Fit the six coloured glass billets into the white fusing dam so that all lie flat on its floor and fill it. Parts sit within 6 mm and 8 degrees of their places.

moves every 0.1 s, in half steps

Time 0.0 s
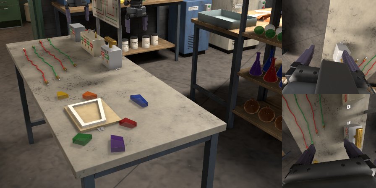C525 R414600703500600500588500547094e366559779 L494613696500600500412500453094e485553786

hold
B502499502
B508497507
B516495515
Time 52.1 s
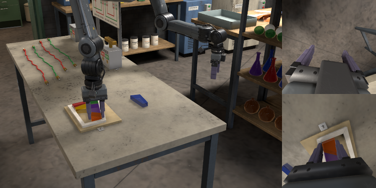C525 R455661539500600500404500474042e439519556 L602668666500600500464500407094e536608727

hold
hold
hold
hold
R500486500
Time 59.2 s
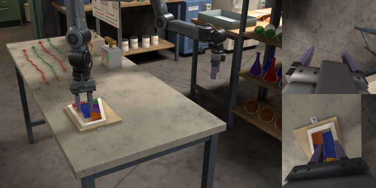C525 R444653541500600499407500462037e439509558 L602668666500600500464500407094e536607727

R499508498
R499512498
R500514500
R500516500
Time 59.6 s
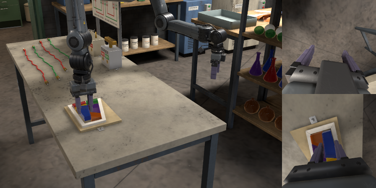C525 R444656541500600500408500461037e439512557 L602668666500600500464500407094e536607727

R500516500
R500512500
R500508500
R499504498
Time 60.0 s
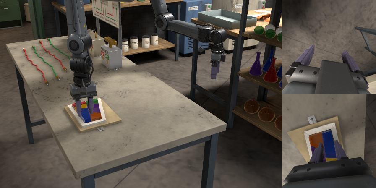C525 R444659541500600500408500461037e439515557 L602668666500600500464500407094e536607727

R499502498
hold
R500500500
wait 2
R500500500502500499510
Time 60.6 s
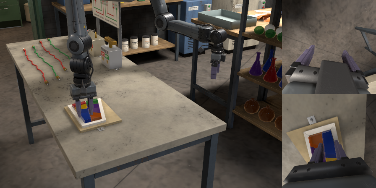C525 R444660541500600500408499461037e439516557 L602668666500600500464500407094e536607727

R500500500502500499507
hold
hold
hold
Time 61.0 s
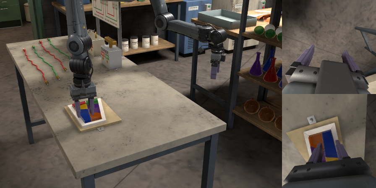C525 R444660541500600500408500461044e439516557 L602668666500600500464500407094e536607727

hold
hold
hold
R500484500498500501500
R500470500498500501540
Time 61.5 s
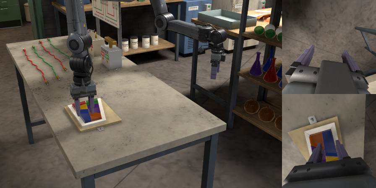C525 R444657541500600500408499461044e439514557 L602668666500600500464500407094e536607727

R501466504500500500540
R504466513500500500540
R505454525500500500540
R508436533500500500537
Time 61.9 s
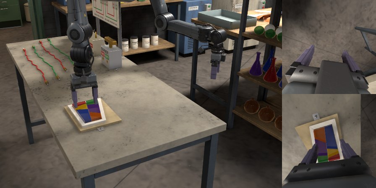C525 R445648545499600499408499461078e440505559 L602668666500600500464500407094e536607727

R510416541
R512404549
R512412547
R509428539
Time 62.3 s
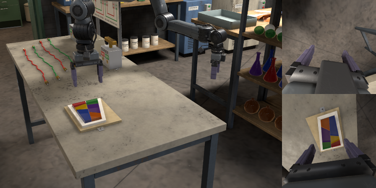C525 R447628555499600499408499461094e443486567 L602668666500600500464500407094e536607727

R506448527
R503466518
R501484510
hold
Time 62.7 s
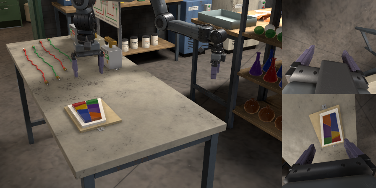C525 R448622558499600499408499461094e444478573 L602668666500600500464500407094e536607727

hold
hold
hold
hold
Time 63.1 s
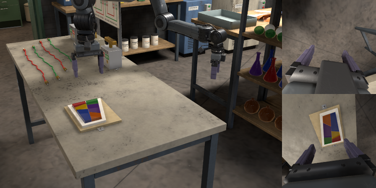C525 R448622558500600499408499461094e444478573 L602668666500600500464500407094e536607727

hold
hold
hold
hold
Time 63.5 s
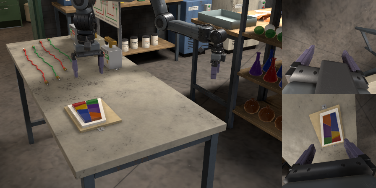C525 R448622558500600499408499461094e444478573 L602668666500600500464500407094e536607727

done
